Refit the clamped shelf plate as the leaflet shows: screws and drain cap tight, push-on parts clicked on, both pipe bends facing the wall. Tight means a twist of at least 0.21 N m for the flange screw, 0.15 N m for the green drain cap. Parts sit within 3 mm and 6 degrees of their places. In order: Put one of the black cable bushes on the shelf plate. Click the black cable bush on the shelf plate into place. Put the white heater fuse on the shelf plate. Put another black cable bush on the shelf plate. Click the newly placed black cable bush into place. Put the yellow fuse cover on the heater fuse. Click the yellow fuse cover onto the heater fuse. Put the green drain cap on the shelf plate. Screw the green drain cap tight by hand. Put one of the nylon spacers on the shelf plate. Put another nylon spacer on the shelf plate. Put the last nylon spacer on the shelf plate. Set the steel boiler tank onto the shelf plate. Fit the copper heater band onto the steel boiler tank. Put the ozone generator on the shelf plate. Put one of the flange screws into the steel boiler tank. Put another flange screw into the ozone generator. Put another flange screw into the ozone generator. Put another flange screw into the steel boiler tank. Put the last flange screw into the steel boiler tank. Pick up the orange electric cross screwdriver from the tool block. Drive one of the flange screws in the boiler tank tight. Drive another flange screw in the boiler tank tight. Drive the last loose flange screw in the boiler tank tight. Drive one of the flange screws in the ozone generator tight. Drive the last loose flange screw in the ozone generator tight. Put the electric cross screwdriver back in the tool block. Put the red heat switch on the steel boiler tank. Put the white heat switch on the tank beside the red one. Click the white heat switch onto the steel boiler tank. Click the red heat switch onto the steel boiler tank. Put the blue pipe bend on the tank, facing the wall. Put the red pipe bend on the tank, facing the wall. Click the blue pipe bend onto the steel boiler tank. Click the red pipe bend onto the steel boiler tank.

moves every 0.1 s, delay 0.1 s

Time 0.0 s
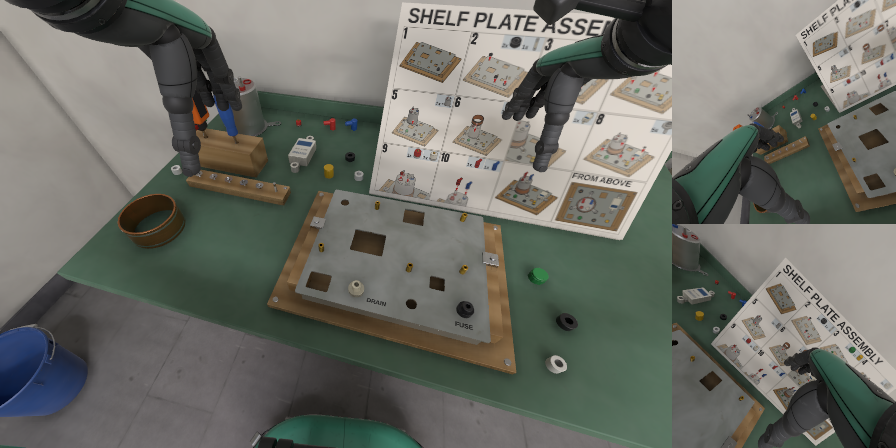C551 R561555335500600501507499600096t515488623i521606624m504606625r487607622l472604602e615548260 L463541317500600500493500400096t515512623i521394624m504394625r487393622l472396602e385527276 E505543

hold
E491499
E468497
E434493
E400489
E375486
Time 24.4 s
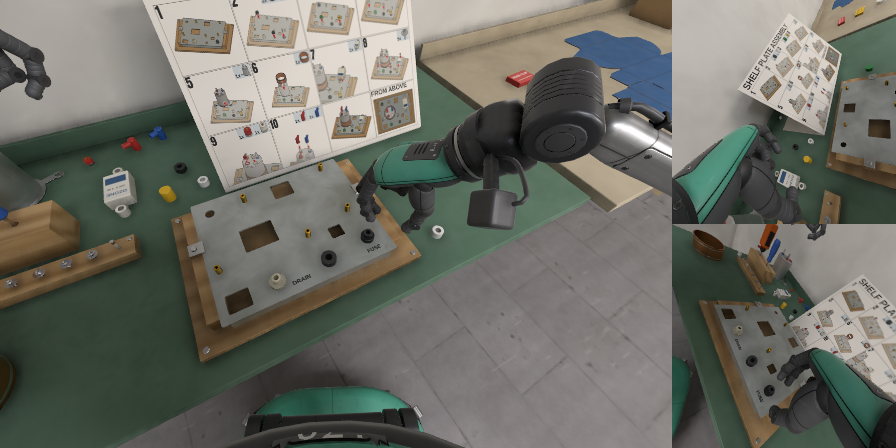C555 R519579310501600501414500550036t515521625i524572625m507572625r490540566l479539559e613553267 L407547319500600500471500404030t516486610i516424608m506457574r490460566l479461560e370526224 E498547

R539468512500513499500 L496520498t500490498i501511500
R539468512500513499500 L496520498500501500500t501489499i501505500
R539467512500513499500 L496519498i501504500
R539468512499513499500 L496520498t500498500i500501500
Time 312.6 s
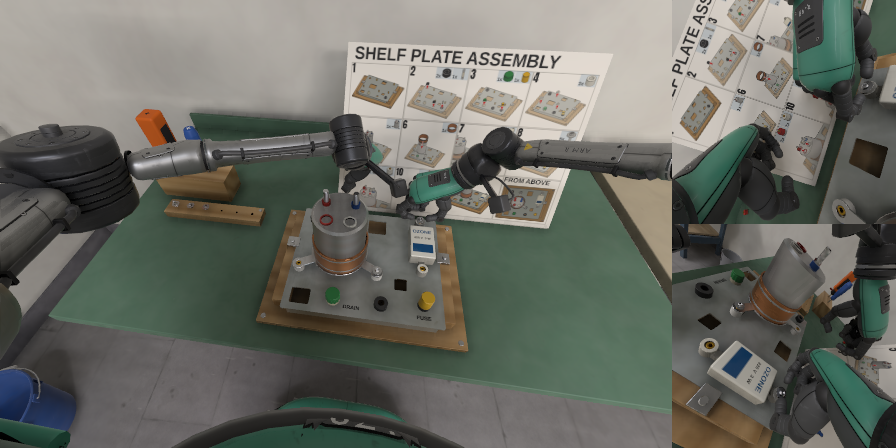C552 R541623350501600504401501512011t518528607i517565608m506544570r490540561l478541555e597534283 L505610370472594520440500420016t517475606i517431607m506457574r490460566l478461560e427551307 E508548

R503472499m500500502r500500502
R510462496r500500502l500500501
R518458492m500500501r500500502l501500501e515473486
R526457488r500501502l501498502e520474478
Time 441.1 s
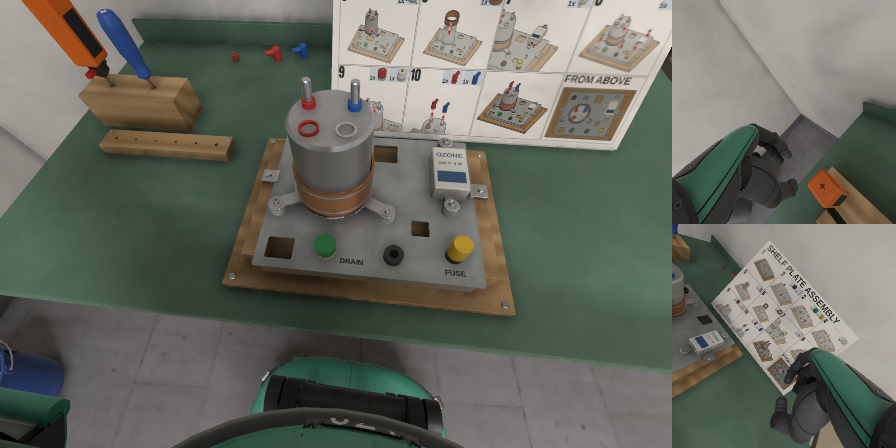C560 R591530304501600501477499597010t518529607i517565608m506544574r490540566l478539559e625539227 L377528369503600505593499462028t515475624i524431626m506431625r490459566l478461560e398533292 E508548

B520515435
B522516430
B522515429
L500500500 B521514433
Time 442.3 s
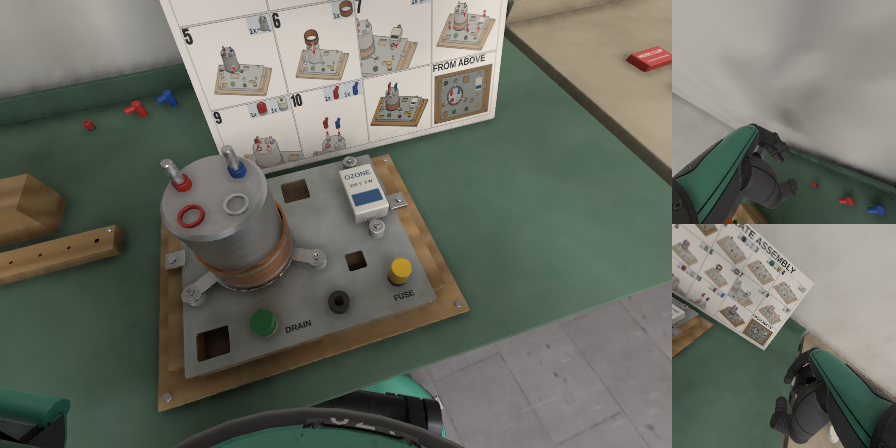C561 R591530304501600501477499597010t518529607i517565608m506544574r490540566l478539559e625539226 L377528369503600505593499462028t515475624i524431626m506431625r490459566l478461560e398533291 E508548

hold
E503498
E522489
L500499499 E553474
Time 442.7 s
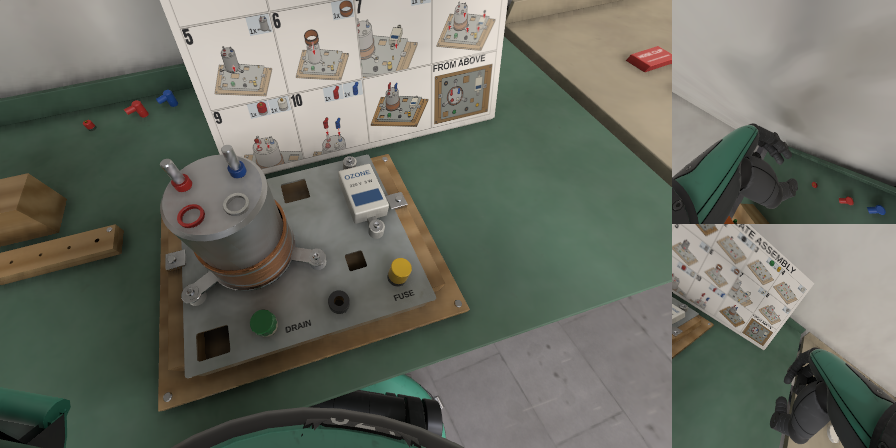C561 R591530304501600501478499597010t518529607i517565608m506544574r490540566l478539559e625539226 L377528369503600505593499462028t515475624i524431626m506431625r490459566l478461560e398533291 E508548

E588456
E616442
E631435
E629436
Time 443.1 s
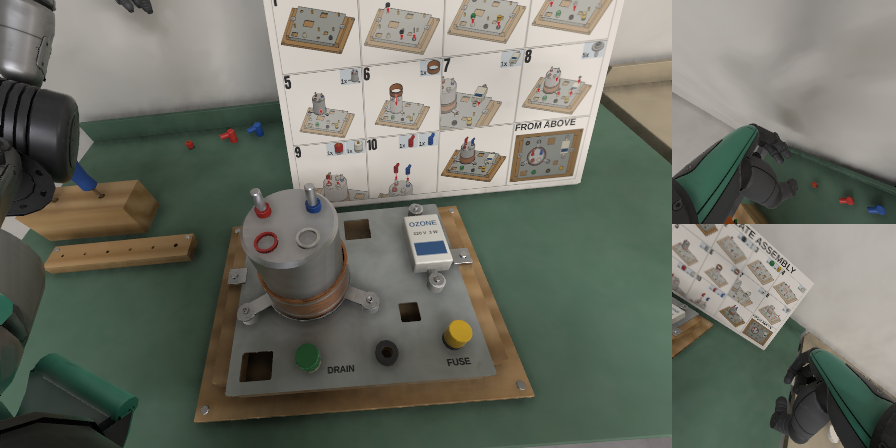C551 R608533271501600500507499600010t518529607i517565608m506544574r490540566l478539559e618542187 L422531396504600504578499437028t515475624i524431626m506431625r490459566l478461560e420536315 E525539

E610445
E577461
hold
hold
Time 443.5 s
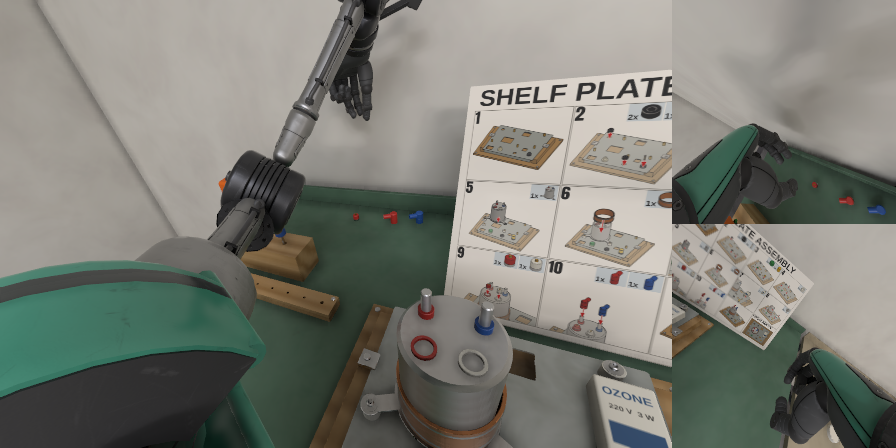C533 R614539212501600500553499585010t518529607i517565608m506544574r490540566l478539559e583548133 L510537410506600502539499408028t515475624i524431626m506431625r490459566l478461560e469542340 E553525

hold
hold
hold
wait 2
L498510501
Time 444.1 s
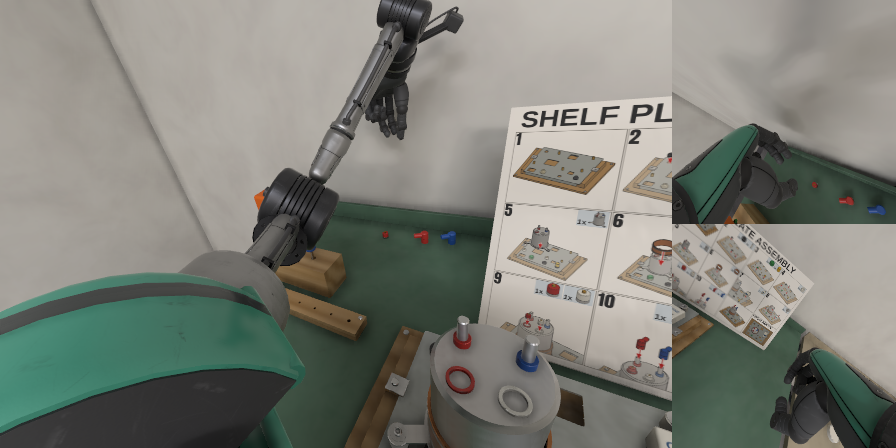C530 R613540204501600500558499581010t518529607i517565608m506544574r490540566l478539559e577549128 L521538408506600501533499405028t515475624i524431626m506431625r490459566l478461560e476543341 E557524

L495522502500501501500
L493534503500502501500
L491542503499502501500
L490548504499503501500
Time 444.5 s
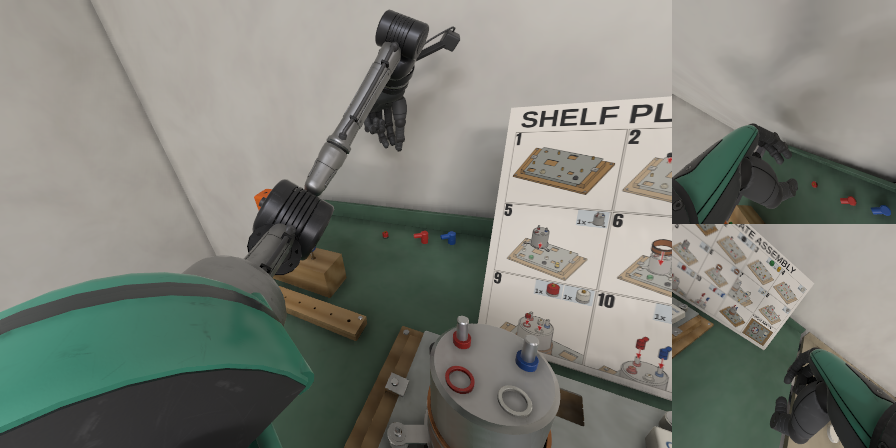C530 R613540204501600500558499581010t518529607i517565608m506544574r490540566l478539559e577549128 L520546409505600501531500405028t515475624i524431626m506431625r490459566l478461560e472549341 E557524

L489550504499503502500
L489550504500503502500
L490550503500502501500e474517495
L489550504500502501500
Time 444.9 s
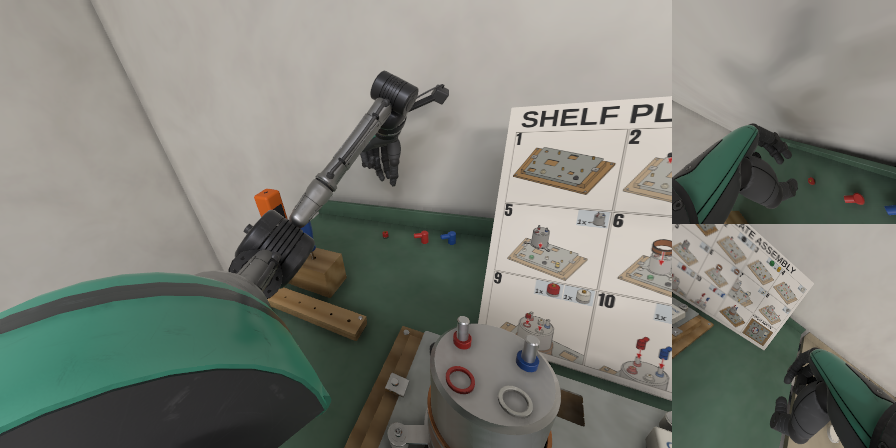C530 R613540204501600500558499581010t518529607i517565608m506544574r490540566l478539559e577549128 L515567411502600501527500404028t515475624i524431626m506431625r490459566l478461560e462559340 E557524

L490549504499503501500
L491544503499503501500
L493538502
L496527501
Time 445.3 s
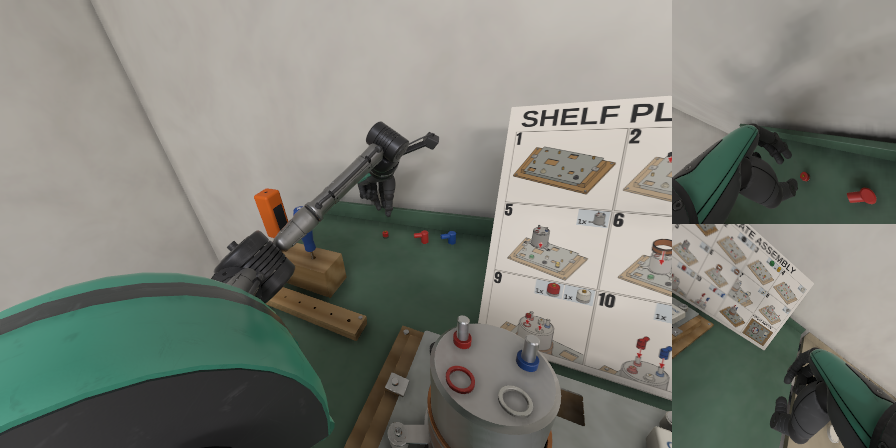C530 R613540204501600500558499581010t518529607i517565608m506544574r490540566l478539559e577549127 L511587412501600500524500403028t515475624i524431626m506431625r490459566l478461560e453565337 E557524

L498518500500500501500
L499509500
L500503500
hold
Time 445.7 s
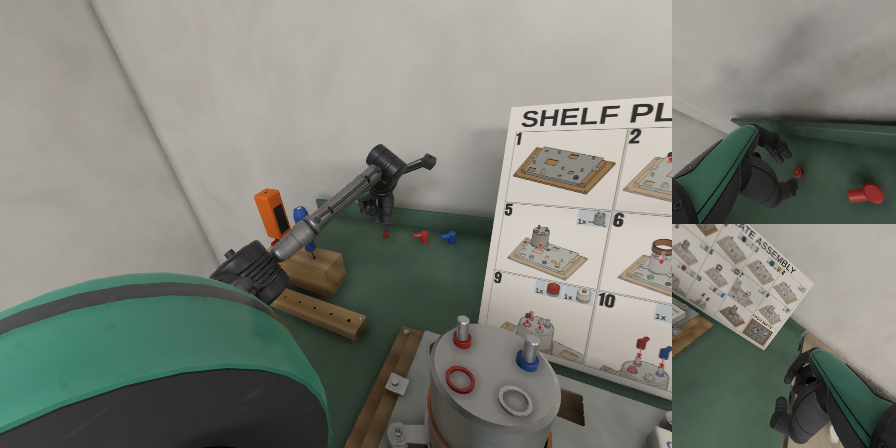C530 R613540204501600500558499581010t518529607i517565608m506544574r490540566l478539559e577549127 L510596413500600500523500403028t515475624i524431626m506431625r490459566l478461560e451567336 E557524

hold
hold
L500508500
L500516500
L500518500
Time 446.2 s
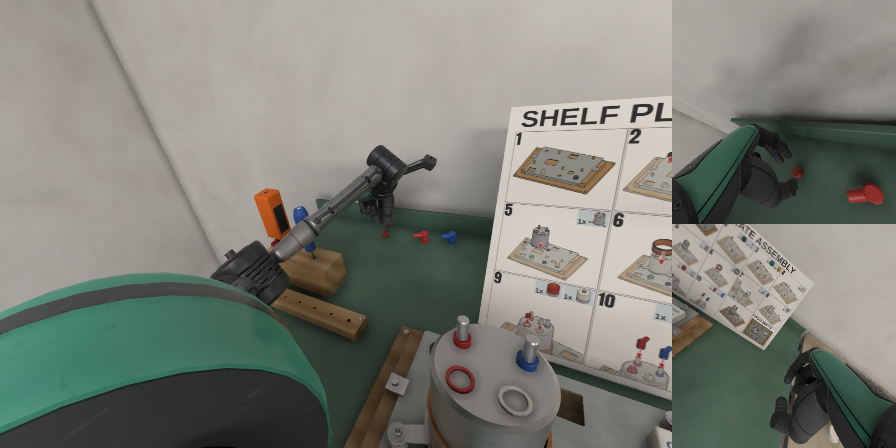C530 R613540204501600500558499581010t518529607i517565608m506544574r490540566l478539559e577549128 L510597413500600500523500403028t515475624i524431626m506431625r490459566l478461560e451567336 E557524

L500513500501500499500
L500507500
hold
hold
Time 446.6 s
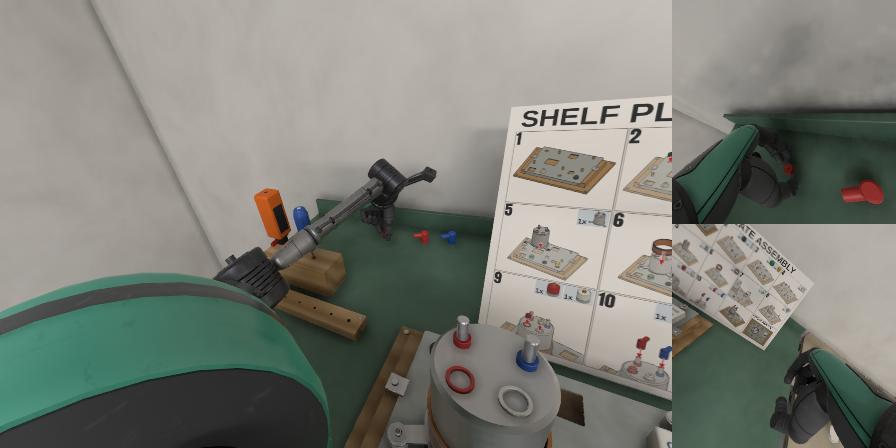C530 R613540204501600500558499581010t518529607i517565608m506544574r490540566l478539559e577549127 L510603413500600501523500403028t515475624i524431626m506431625r490459566l478461560e450569335 E557524

Lt500497500i500504500m500503500
Lt500495500i500507500m500505500
Lt500495500m500505500
Lt500495500i500507499m500505500
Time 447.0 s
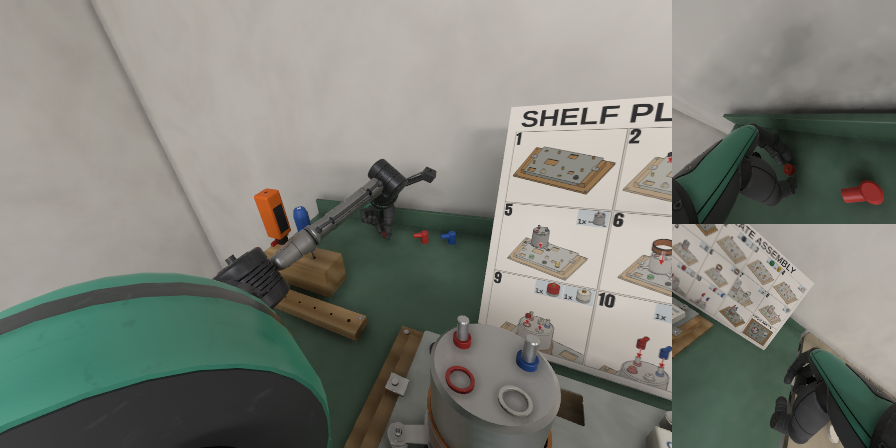C530 R613540204501600500558499581010t518529607i517565608m506544574r490540566l478539559e577549127 L510603413500600501523501403021t515471624i524436626m506435625r490459566l478461560e450569335 E557524

Lt500496500i500507500m500505500
Lt500496500i500506500m500505500
Lt500495500m500505500
Lt501500500i500500499m500505500
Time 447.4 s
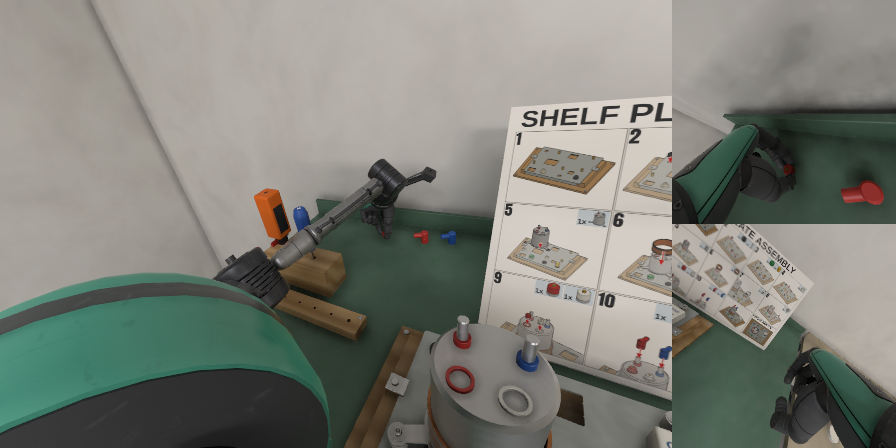C530 R613540204501600500558499581010t518529607i517565608m506544574r490540566l478539559e577549128 L510603413500600501523501403011t515468625i524442626m506441625r490459566l478461560e450569335 E557524

Lm500505500
Lt501494499i499505499m500501499
Lt500487497i499507499m500502498r500500497l501500498
Lt500487496
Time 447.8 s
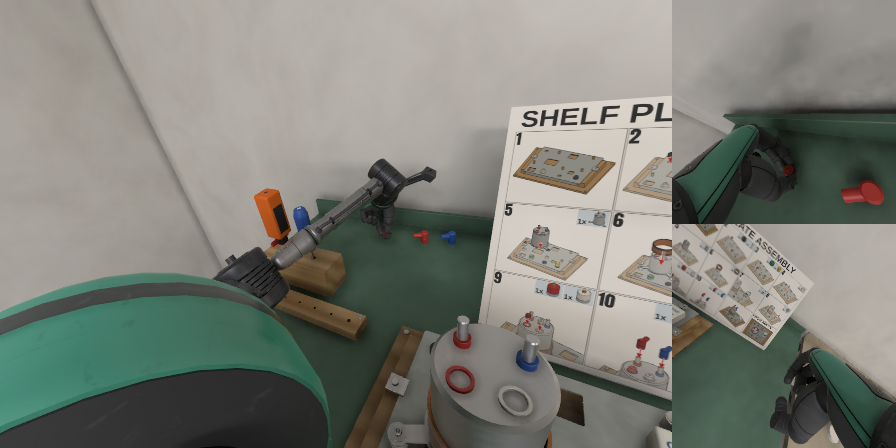C530 R613540204501600500558499581010t518529607i517565608m506544574r490540566l478539559e577549128 L510603413500600501523501403009t515468625i524443626m506444626r490459566l478461560e450569335 E557524

Li499507498m500504498r500500497l501499497
Lm500505498r500500497
Li498508497r500500497l501500498
Lt502489497r500500497l500500498
hold
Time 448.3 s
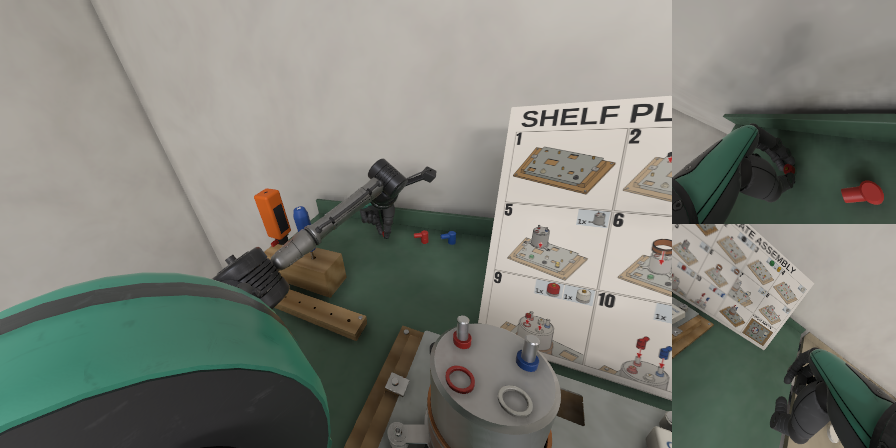C530 R613540204501600500558499581010t518529607i517565608m506544574r490540566l478539559e577549128 L510603413500600501523501403008t514466624i525444626m507443625r490459562l479460556e450569335 E557524

L500498500t502488497m499505498r500499497l500500498
L500488499l500499498
L500477498500502500500t503487497r500499497l500499498
L500472493500508500500t503487496i498508497l500499498
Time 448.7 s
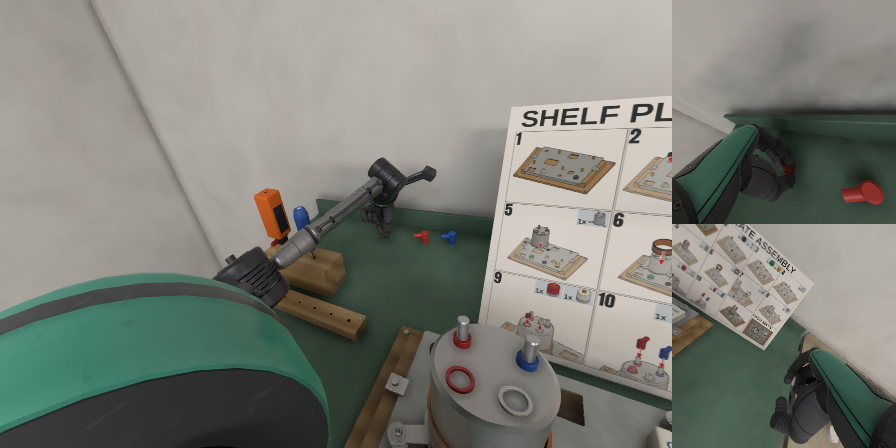C530 R613540204501600500558499581010t518529607i517565608m506544574r490540566l478539559e577549127 L510601413500600500523500403007t514466625i524444626m506444625r490459559l479460553e450569335 E557524

L499472488499514500500r500499498
L499472485499517500500t502486496l500499499e477484501
L500472484500519500500i498509497m500505498r499499499
L500472483500519500500t502485495m500506497
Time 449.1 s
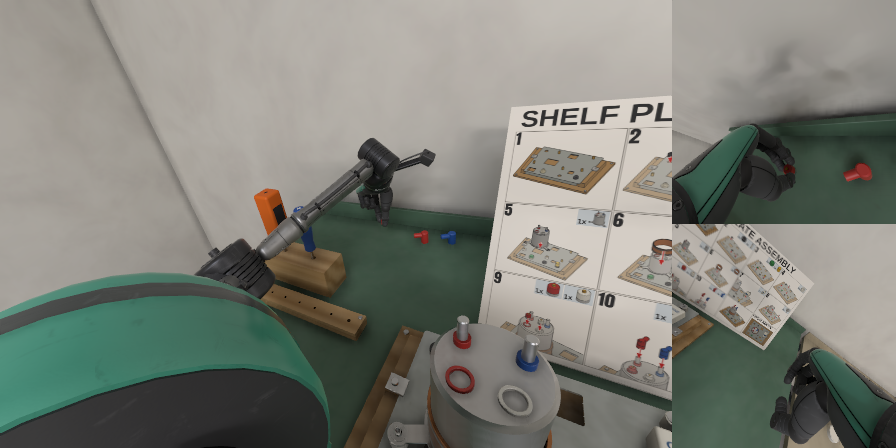C530 R613540204501600500558499581010t518529607i517565608m506544574r490540566l478539559e577549128 L510589408500600500506500400007t514466625i524444626m506443625r490458556l478459551e444564336 E557524

L500471483500519500500
L500471483499519500500r500499500
L500471484499519500500
L500472484499519499500
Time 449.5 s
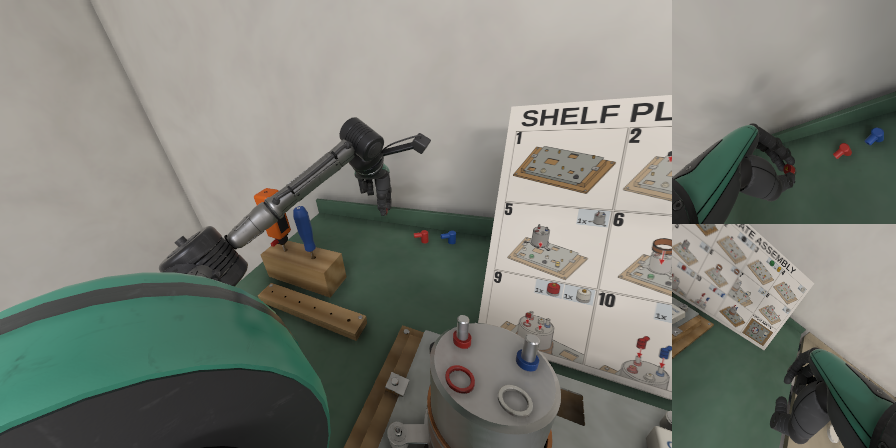C530 R613540204501600500558499581010t518529607i517565608m506544574r490540566l478539559e577549127 L511577401500600501478501402007t514466625i524444626m506444625r490457556l478458551e436557335 E557524

L500472483500519499500
L500472483500519500500
L500471483500519500500
L500471483499519500500
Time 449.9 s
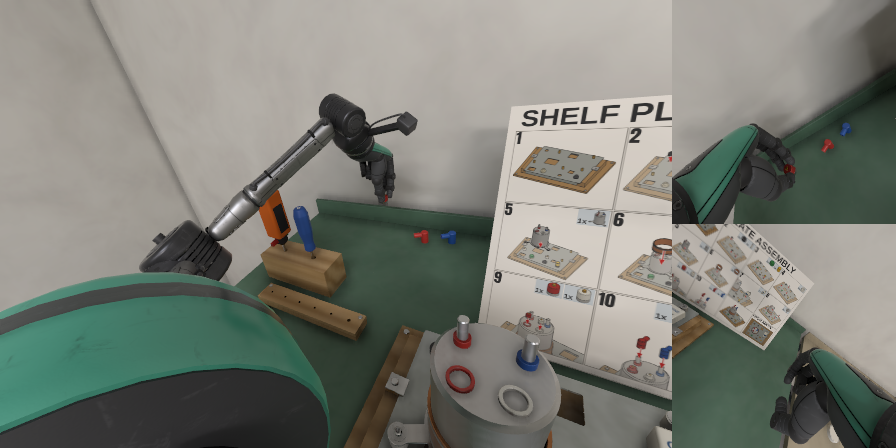C530 R613540204501600500558499581010t518529607i517565608m506544574r490540566l478539559e577549127 L511565394500600501452501412007t514466624i524444626m506444625r490457556l478458551e432553334 E557524

L500473483499519500500t503486496i498510496
L500474483500519500500
L500477481500519500500
L500480479499519500500
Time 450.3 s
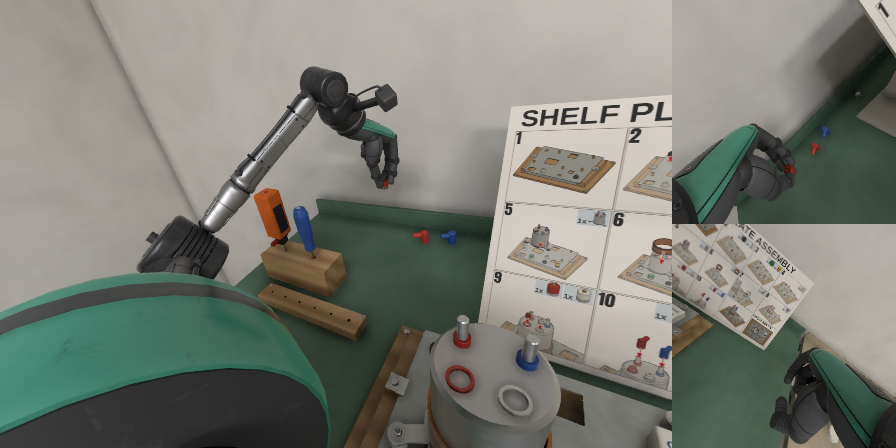C530 R613540204501600500558499581010t518529607i517565608m506544574r490540566l478539559e577549127 L511554386500600501429500430007t514466625i525444626m506444625r490457556l478458551e431551334 E557524

L500483477499519500500
L500485475500519500500
L500489473500519500500
L500493471499519500500m500505498
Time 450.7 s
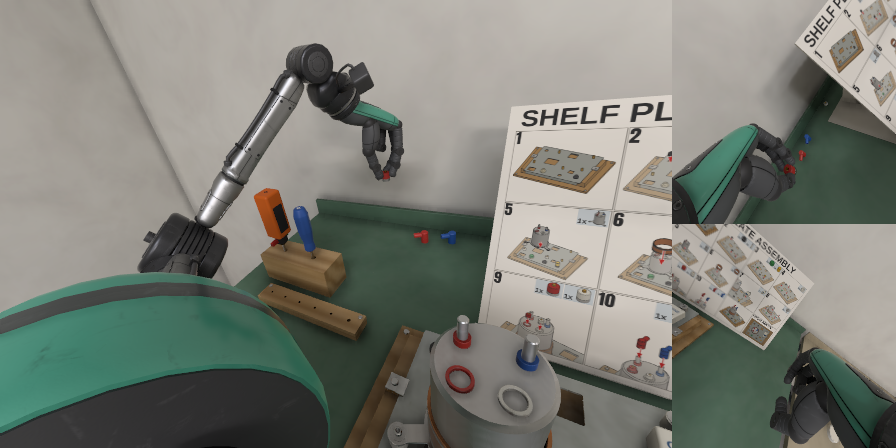C530 R613540204501600500558499581010t518529607i517565608m506544574r490540566l478539559e577549127 L511546376500600501412500452007t514466625i525444626m506444625r490457556l478458551e432550335 E557524

L500496470499519500500
L500498468499519500500
L501499467499519500500
L501500467500519500500
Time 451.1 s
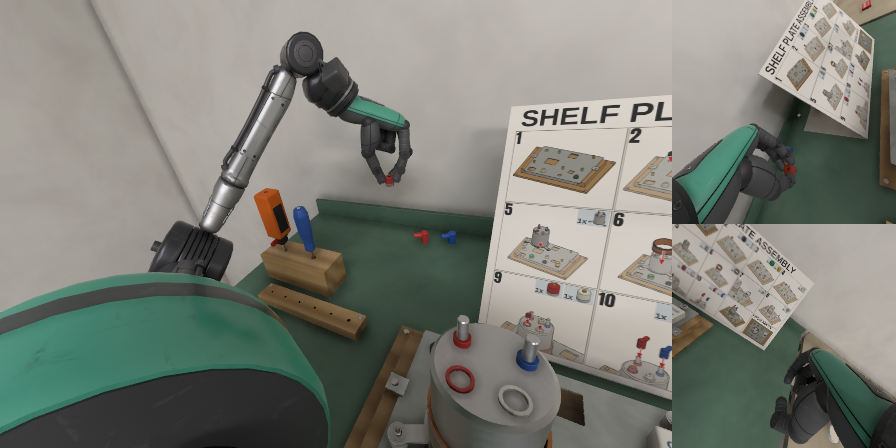C530 R613540204501600500558499581010t518529607i517565608m506544574r490540566l478539559e577549127 L512544364500600501402500479007t514466625i525444626m506444625r490457556l478458551e433554335 E557524

L500500468500519500500
L500500468499519500500
L500499467499519500500e496497499
L500500467499519500500e494494499
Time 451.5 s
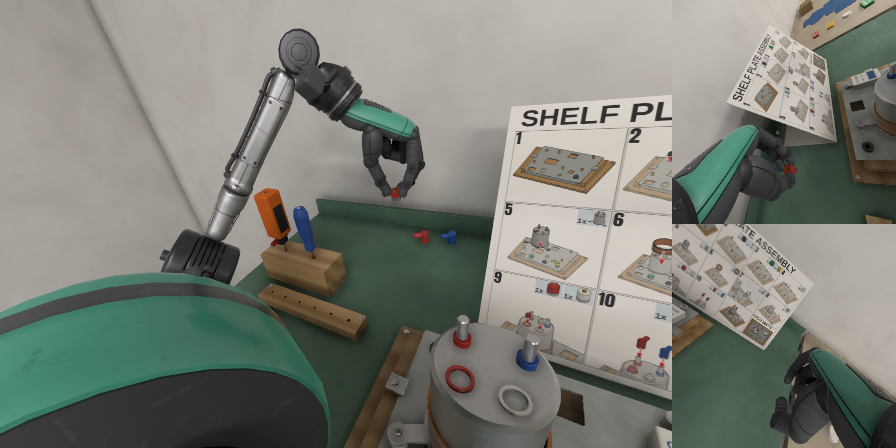C530 R613540204501600500558499581010t518529607i517565608m506544574r490540566l478539559e577549127 L512544350500600501400500507007t514466625i525444626m506444625r490457556l478458551e435557334 E557524

L500500467499519500500
L501500467499519500500
L501499468500518500500t504485495i497510496
L500499468500518500500
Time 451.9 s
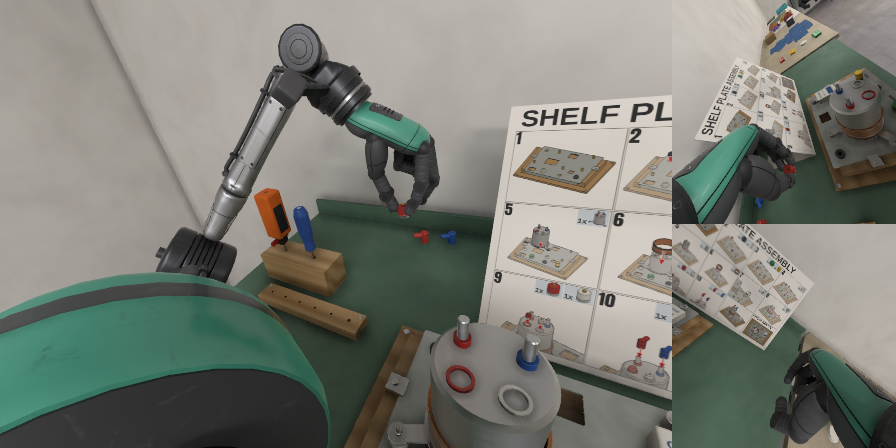C530 R613540204501600500558499581010t518529607i517565608m506544574r490540566l478539559e577549127 L512545336500600501406500534007t514466625i525444626m506444625r490457556l478458551e434556334 E557524

L500499467499519500500
L500500467499519500500
L501500467499519500500
L501500467499519500500
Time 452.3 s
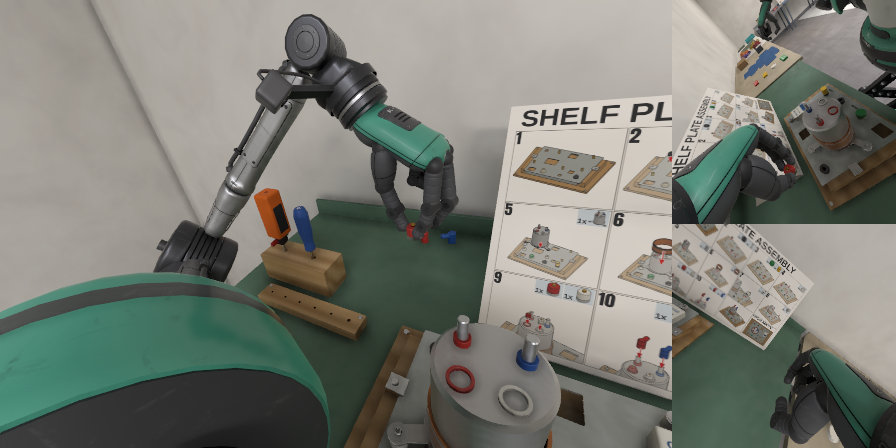C530 R613540204501600500558499581010t518529607i517565608m506544574r490540566l478539559e577549127 L512545322500600501419499558007t515466625i525444626m506444625r490457556l478458551e435554335 E557524

L501500467500519500500
L501499467500519500500e503484504
L501499467499519499500
L500499467499519499500
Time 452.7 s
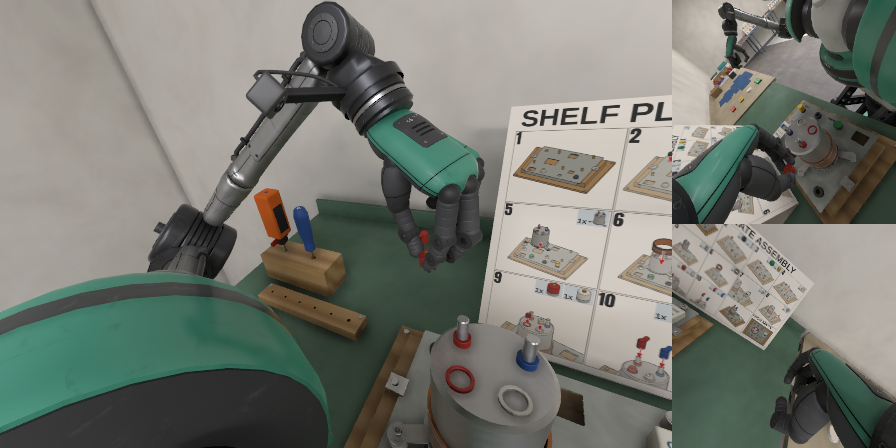C530 R613540204501600500558500581010t518529607i517565608m506544574r490540566l478539559e577549127 L513545308499600501438499579007t515466625i525444626m506444625r490457556l478458551e436547337 E557524

L501500467499519500500
L501499467500519500500
L501501469500518500500
L500508475500514500500
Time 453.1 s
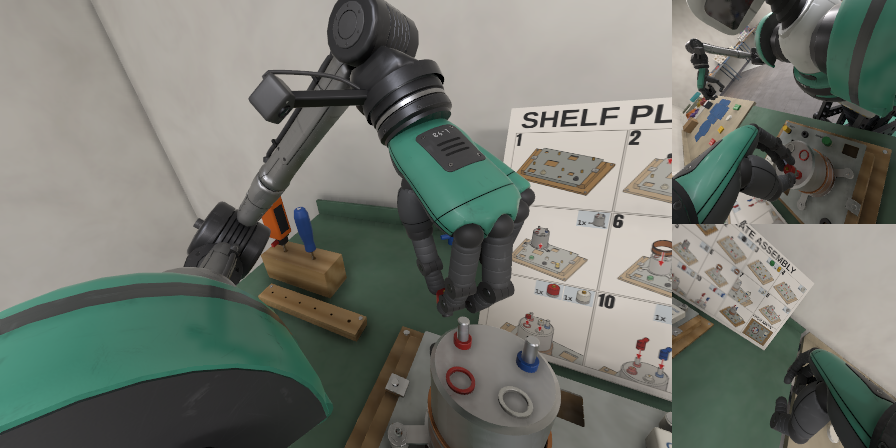C530 R613540204501600500558500581010t518529607i517565608m506544574r490540566l478539559e577550128 L513545294500600501462500593007t515466625i525444626m506444625r490457556l478458551e449551340 E557524

L500515482499510500500
L500518491499505500500i497511496m500504499
L500516497
L499509500
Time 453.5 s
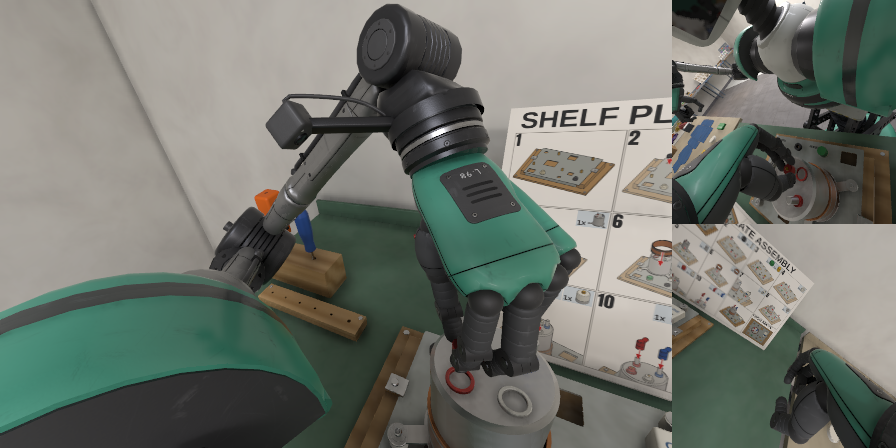C530 R613540204501600500558499581010t518529607i517565608m506544574r490540566l478539559e577550128 L514551286500600500478500597007t515466625i525444626m506444625r490457556l478458551e456556340 E557524

L500503500
L500500500
hold
hold
L500502500499500504500
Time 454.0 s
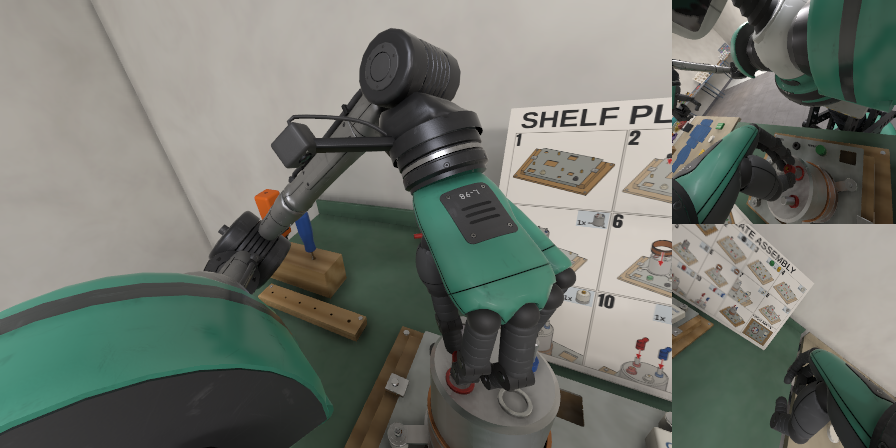C530 R613540204501600500558499581010t518529607i517565608m506544574r490540566l478539559e577550128 L513553286500600500477500597007t515466625i524444626m507443626r490457556l478458551e454556340 E557524

L501505500498500508500
L502505500498500510500
L502505500498500510500
L501504500499500506500
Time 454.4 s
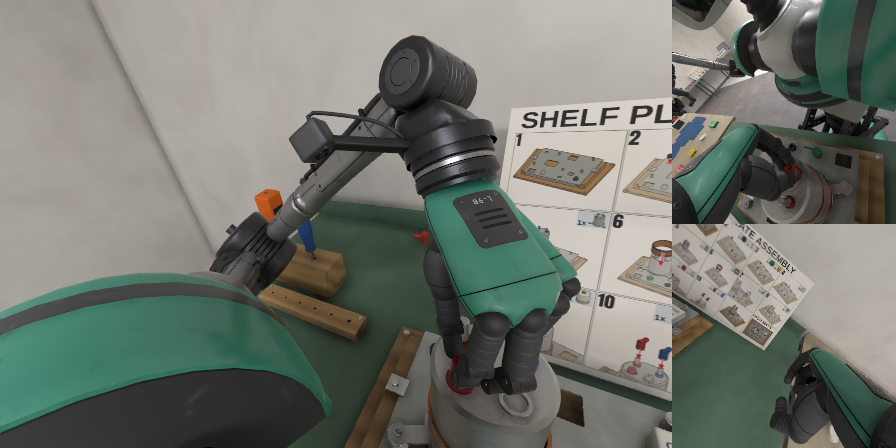C530 R613540204501600500558499581010t518529607i517565608m506544574r490540566l478539559e577550128 L513555286491600498477500597007t515466625i524444626m507443626r490457556l478458551e457557340 E557524

L500503500
L499502500
L500502500500500500500
L501501500
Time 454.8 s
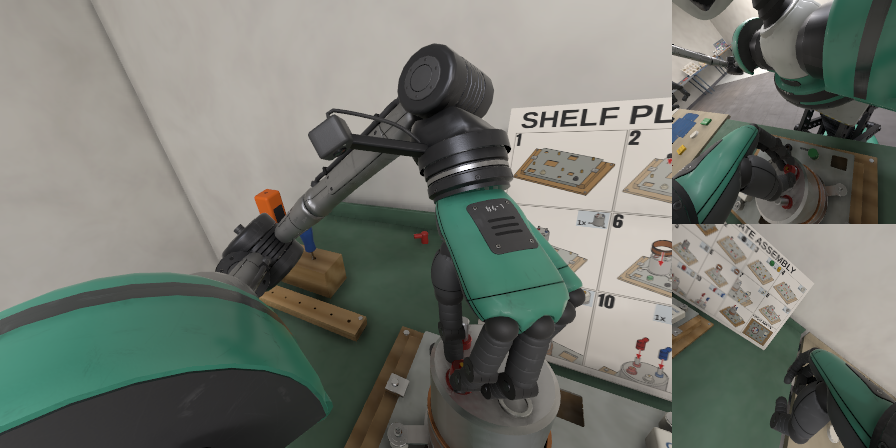C530 R613540204501600500558499581010t518529607i517565608m506544574r490540566l478539559e577550128 L514556286485599497477500597007t515466625i524444626m507443626r490457556l478458551e458558340 E557524

L502501500
L502501501t504486496m499505498
L502500501
hold
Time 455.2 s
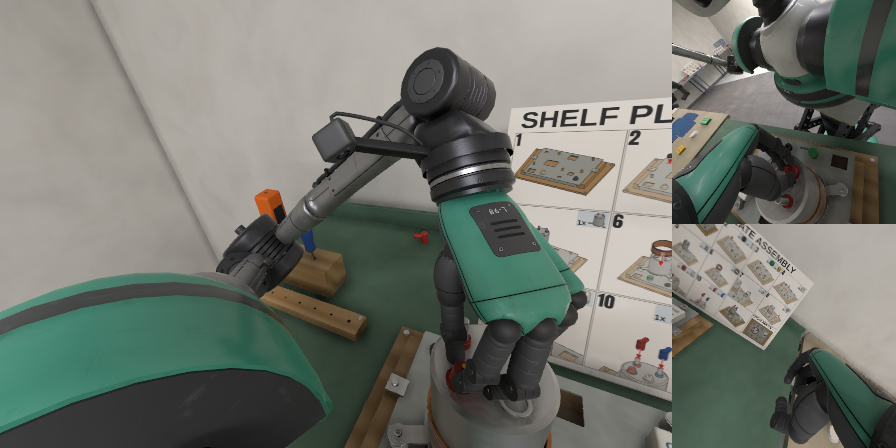C530 R613540204501600500558499581010t518529607i517565608m506544574r490540566l478539559e577550128 L514557286485599497477500597007t516466625i524444626m506444626r490457556l478458551e459558340 E557524

L502500500
L502500500501500497500t501486495m500502498
L500500500502500493500
L498500500502500491500
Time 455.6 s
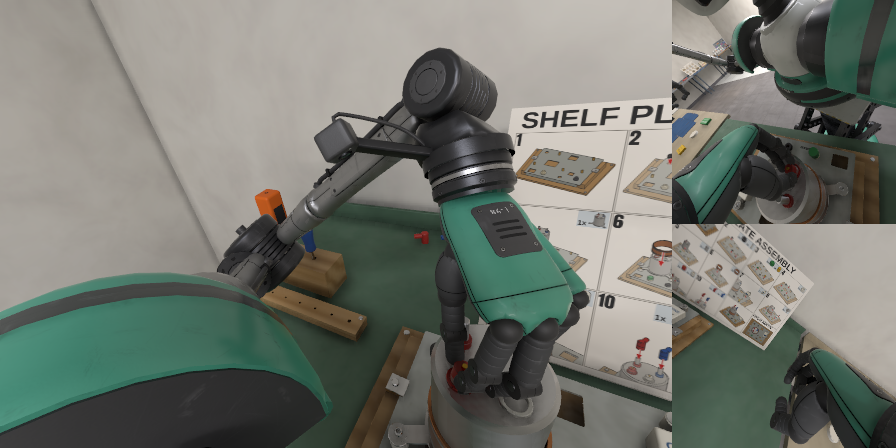C530 R613540204501600500558499581010t518529607i517565608m506544574r490540566l478539559e577550128 L515557286486599497478500597007t517466625i525443626m506445625r490457556l478458551e459558340 E557524

L498500499501500491500
L498500499501500493500t500487496
L498500499501500495500
hold
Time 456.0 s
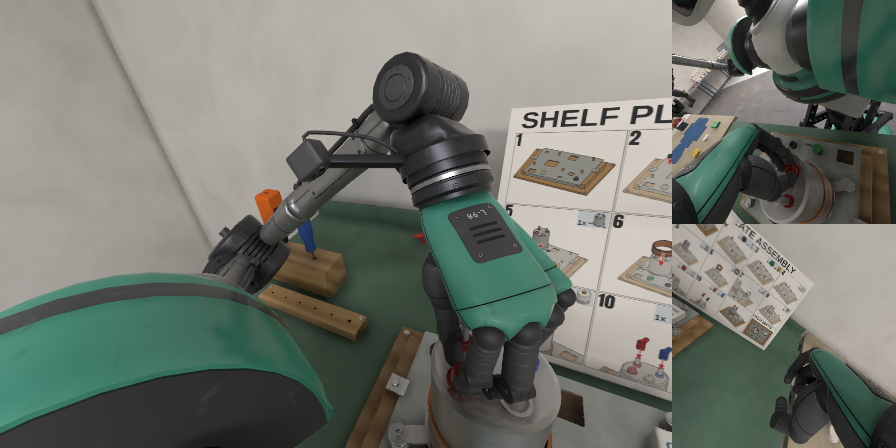C530 R613540204501600500558499581010t518529607i517565608m506544574r490540566l478539559e577550128 L514557286498600500478500597007t516466624i525444626m506445625r490457556l478458551e453558339 E557524

L500500500t501488497i497510496m500501500
hold
hold
Lt501490497i498509497 E492502
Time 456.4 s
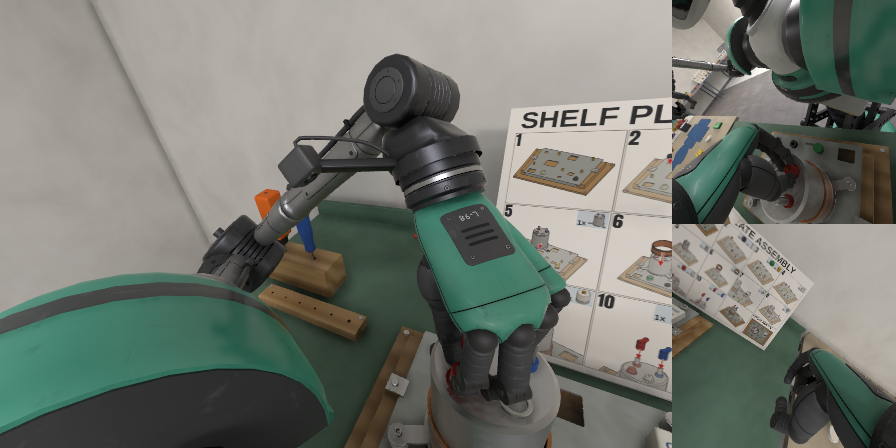C530 R613540204501600500558499581010t518529607i517565608m506544574r490540566l478539559e577550128 L513557286500600500478500597007t515466625i524444626m506444625r490457556l478458551e451557339 E557524

E469508
E436517
E403525
E383530
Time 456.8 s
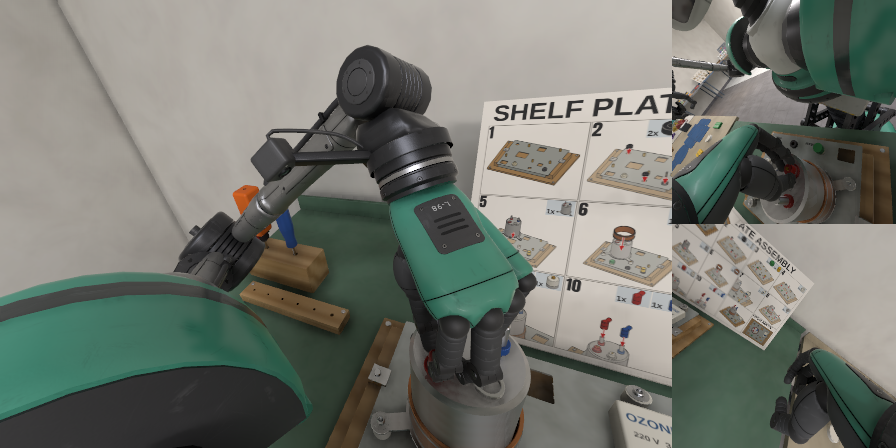C533 R615539217501600500550499587010t518529607i517565608m506544574r490540566l478539559e587549137 L507556288500600500468500595007t515466625i524444626m506444625r490457556l478458551e440556334 E551525

E380530
E397526
E430518
hold
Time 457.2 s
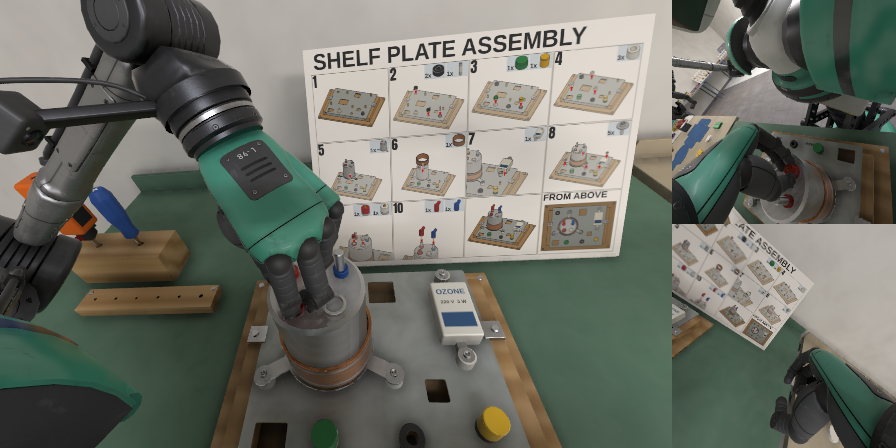C544 R607535273501600501504499600010t518529607i517565608m506544574r490540566l478539559e619545189 L478552286500600500427500569007t515466625i524444626m506444625r490457556l478458551e397553296 E523532

hold
hold
hold
hold
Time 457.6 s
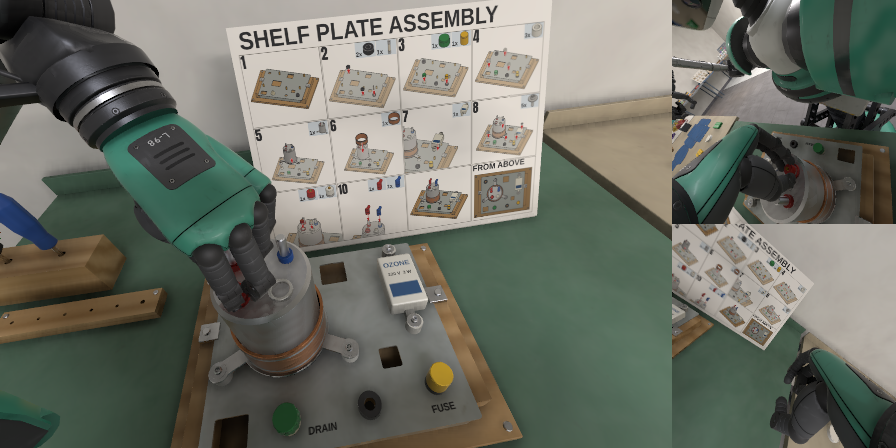C546 R600534287501600501491499600010t518529607i517565608m506544574r490540566l478539559e623544205 L471551284500600500419500559007t515466625i524444626m506444625r490457556l478458551e389552283 E516534

hold
Lt501491498i498508497m500501500
Lt500496499i499504499
Lt500501500i500499500m500499500
hold
Lt500501500i500498500m500498500
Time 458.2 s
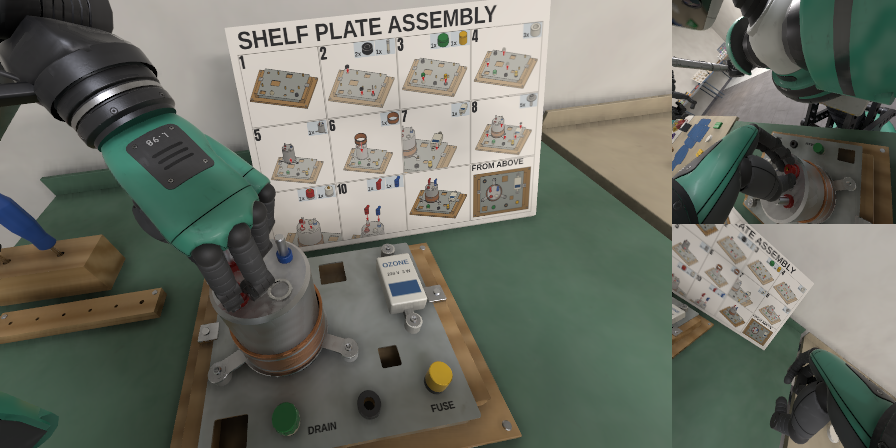C546 R600534287501600501491499600010t518529607i517565608m506544574r490540566l478539559e623544205 L471551284500600500419500559009t515468625i524443626m506444625r490457556l478458551e389552283 E516534

Lt500502500i500498500m500497500
Lt500504500i500496500m500495500
Lt500507499i499491499m500492500r500502503l501502502
Lt500504499i499493499m500493500r500501503l500501502
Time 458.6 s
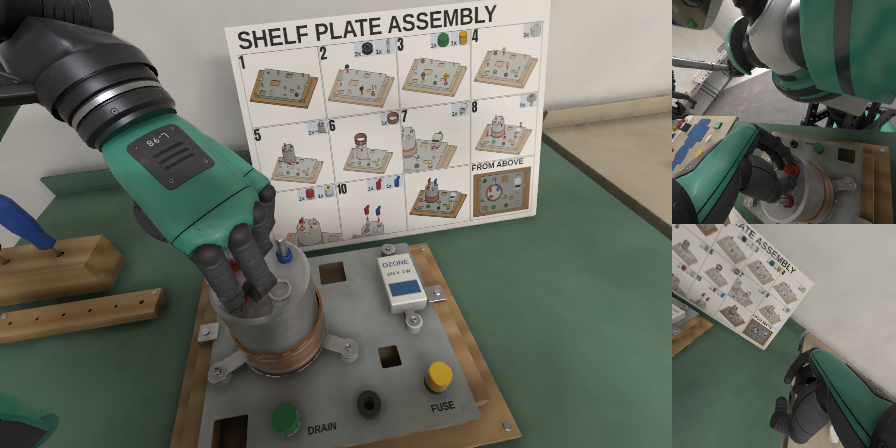C546 R600534287501600501491499600010t518529607i517565608m506544574r490540566l478539559e623544205 L471551284500600500419500559014t515470625i524440626m506441625r490457556l478458551e389552283 E516534

Lt500501499r500502507l501502505
Lt500499500r500500504l500500504
L500492500t500501500i500498500m500497500r500500504l500501502
L500481500r500500502l500500502
